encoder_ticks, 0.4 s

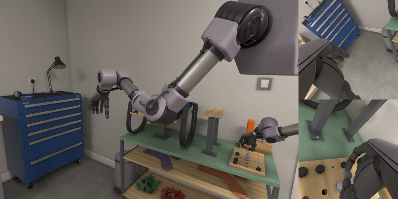R joints -47 4 104 -39 -26 59, 182 -330 802, 3 -4 -100, 91 -42 5, 8, tips 16 28 108, 22 59 110, 5 43 70, -11 40 62, -27 38 56. L joints 24 24 90 24 -77 0, 592 424 1038, 0 0 -100, -100 0 0, 96, tips 15 12 123, 26 -105 124, 5 -106 125, -16 -106 122, -40 -102 103. Torso joints 585. Base. Camera -222 715 1263, 80 -58 -17, -58 -81 2
1511,2098,3230,1610,1747,2715,8,16,28,108,22,59,110,5,43,70,-11,40,62,-27,38,56,2318,2325,3074,2325,1173,2050,96,15,12,123,26,-105,124,5,-106,125,-16,-106,122,-40,-102,103,585,0,0,2048

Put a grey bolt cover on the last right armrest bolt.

1508,2111,3424,1663,1600,2583,5,16,31,107,22,57,109,5,43,70,-11,40,63,-27,38,56,2319,2325,3074,2324,1173,2050,96,15,12,123,26,-105,124,5,-106,125,-16,-106,122,-40,-102,103,585,0,0,2048
